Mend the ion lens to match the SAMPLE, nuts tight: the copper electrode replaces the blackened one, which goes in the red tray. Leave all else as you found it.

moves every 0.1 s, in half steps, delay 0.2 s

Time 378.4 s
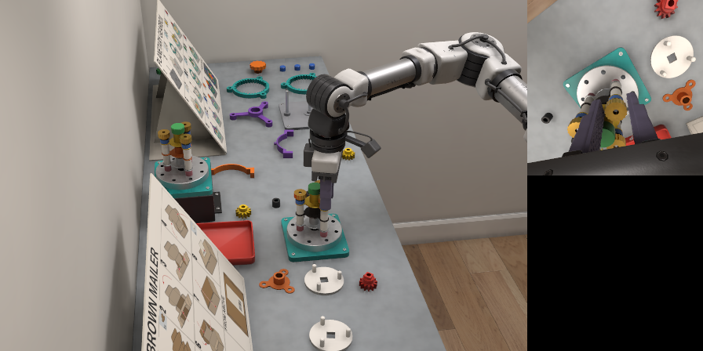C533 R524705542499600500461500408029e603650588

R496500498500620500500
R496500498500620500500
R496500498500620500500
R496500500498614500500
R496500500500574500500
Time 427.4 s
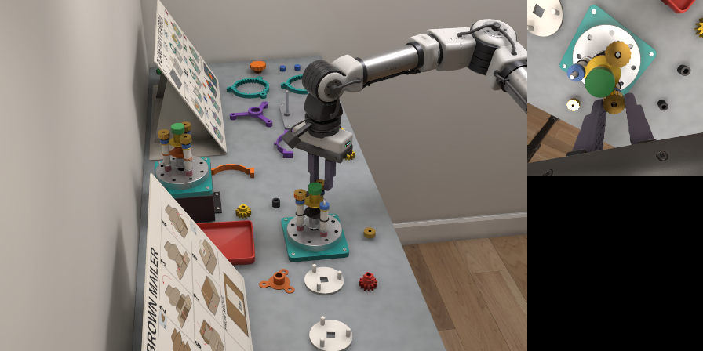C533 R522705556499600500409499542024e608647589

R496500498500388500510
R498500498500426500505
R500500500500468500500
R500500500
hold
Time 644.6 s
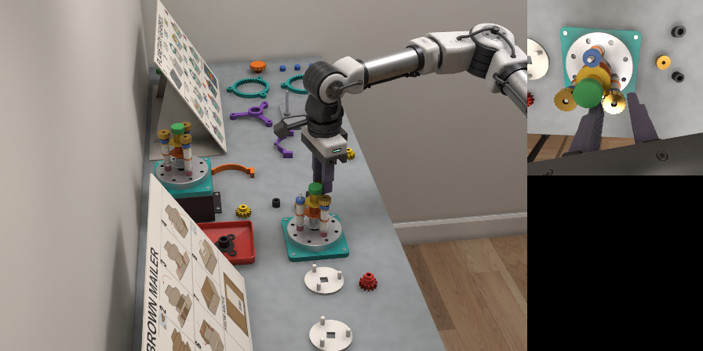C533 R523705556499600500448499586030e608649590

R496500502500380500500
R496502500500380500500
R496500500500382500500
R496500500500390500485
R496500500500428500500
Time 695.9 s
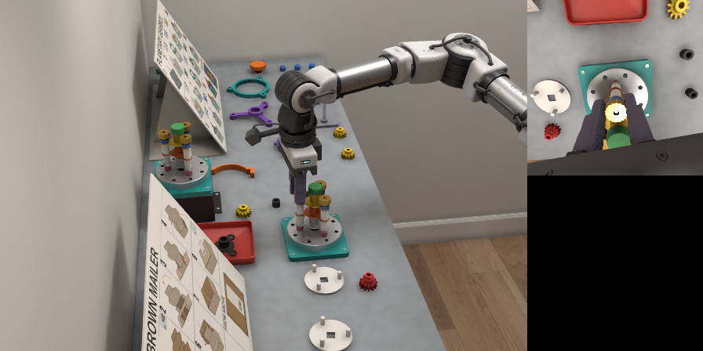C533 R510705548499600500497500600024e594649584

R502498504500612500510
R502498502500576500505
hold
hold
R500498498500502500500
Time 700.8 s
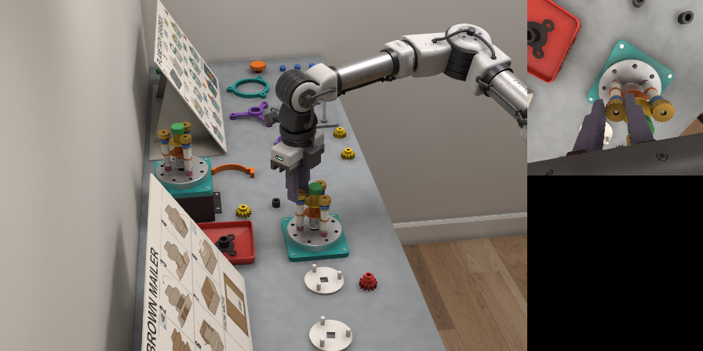C533 R510705548499600500565500576024e594645583

R500500500500502500507
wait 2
R500496500
R500486500
R500472500
R500458500
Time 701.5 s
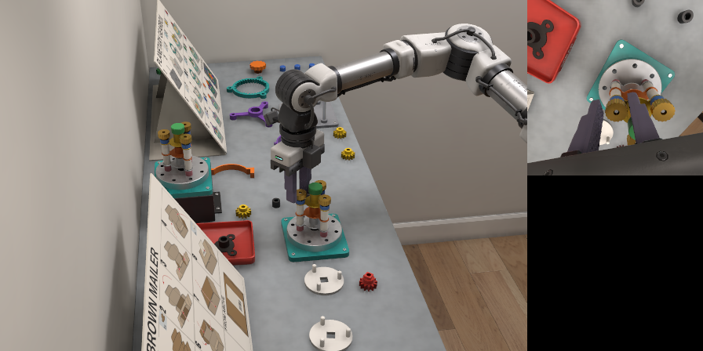C533 R510705548500600500565500576031e594644583

R502448500
R506432500500498500500
R516422501500494500540
R532424501500488500540e528474503
R552440504500482500540
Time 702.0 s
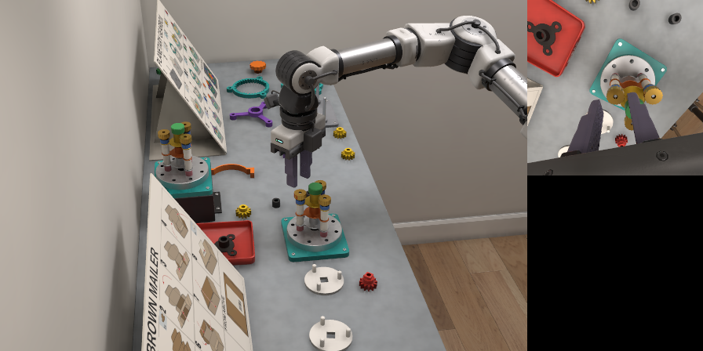C533 R511692548499600500565500576031e596637582

R574462508500474500540
R590476509500468498540
R598486507500466498540
R592490507500468498540
R580494507498472500532
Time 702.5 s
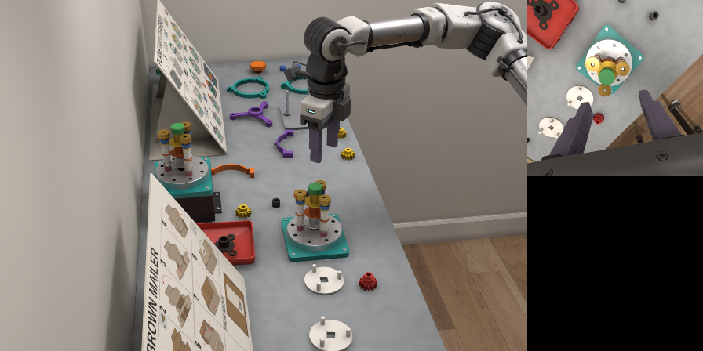C533 R528680550499600501548500588071e613635587

R564494506498476500500
R546496504500484498500
R530498501500490498500
R514500500
R506500500
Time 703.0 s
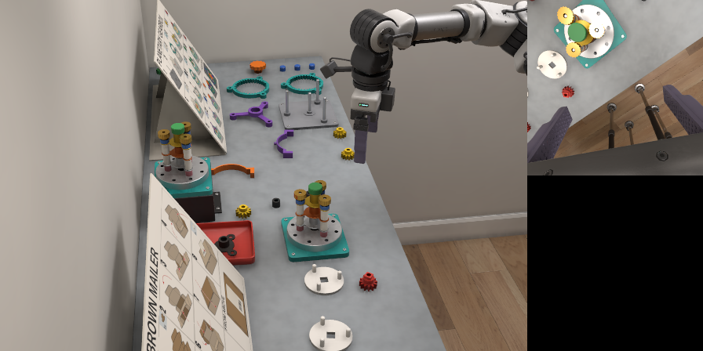C533 R545678551499600501529500596110e626637590

hold
hold
hold
hold
hold
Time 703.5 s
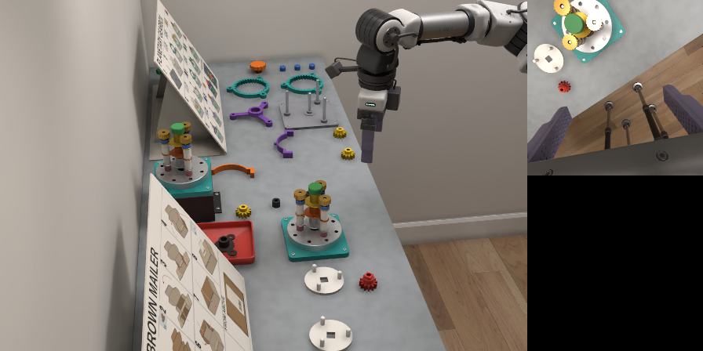C533 R546678551499600500528500596110e627637590

hold
hold
hold
hold
hold
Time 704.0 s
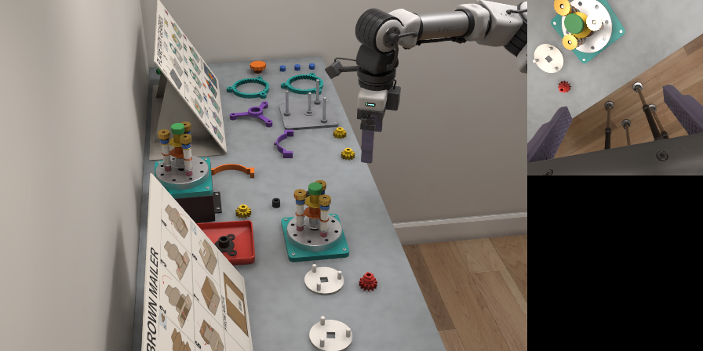C533 R546678551499600500528500596110e626637590

done
